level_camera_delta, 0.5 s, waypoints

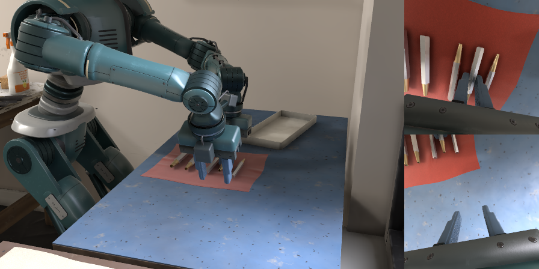R 30 390 905, 13 91 38, 94 0 -33, 42. L 66 455 1150, -2 100 -1, 94 1 -33, 13. Base. Camera 475, 0 32 95, 100 -1 0

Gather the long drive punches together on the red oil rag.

R500500500500500500501 L501508500499498500515 B500500500
